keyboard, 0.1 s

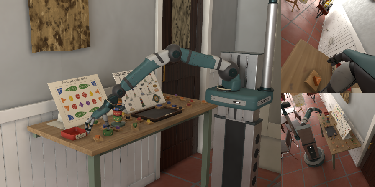R -228 611 1783, -8 98 16, -91 0 -42, 96, tips 15 -12 123, 24 105 125, 6 105 125. Base. Camera 674, 0 23 97, 100 0 0

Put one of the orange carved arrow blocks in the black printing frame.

> w2 k1 e2 x17 thumb 0 3 0 index 0 -5 0 middle 0 -3 0
